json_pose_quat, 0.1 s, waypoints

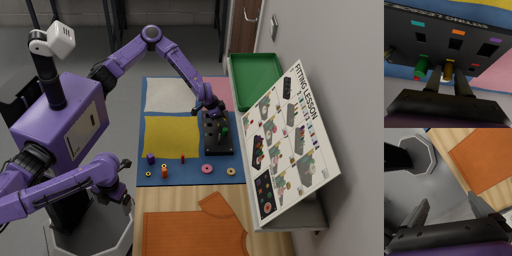R 390 -230 251, -1 0 -100, 100 0 -1, 94. L 551 437 53, 43 20 -88, -42 91 0, 33. Base. Camera 851 -734 1367, -24 61 -75, 93 38 2
{"right": {"position": [0.390, -0.230, 0.251], "rotation": [0.002, -0.708, -0.707, 0.003], "gripper": 0.094}, "left": {"position": [0.551, 0.437, 0.053], "rotation": [0.237, -0.209, 0.947, 0.051], "gripper": 0.033}, "base": [0.000, 0.000, 0.000]}

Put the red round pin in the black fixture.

{"left": {"position": [0.547, 0.436, 0.065], "rotation": [0.234, -0.210, 0.948, 0.053]}}
